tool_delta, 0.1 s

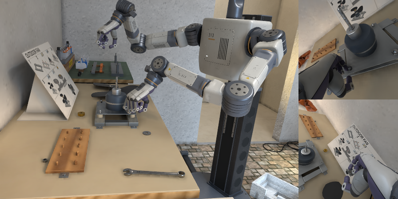R -193 155 1228, 0 100 0, -80 0 -59, 10, tips 17 29 107, 17 65 108, 6 44 74, -10 40 66, -21 39 60. L -30 383 984, 5 100 1, 92 -5 39, 7, tips 17 -31 107, 18 -62 107, 6 -44 74, -10 -40 66, -21 -39 59. Base. Camera 414, 2 31 95, 100 -6 0

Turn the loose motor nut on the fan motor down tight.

R499500501500500500501t500500500i500500500m500500499r500500500l500500500 L513495500498501502499t500500500i500499500m500500500r500500500l500499500 B500500500
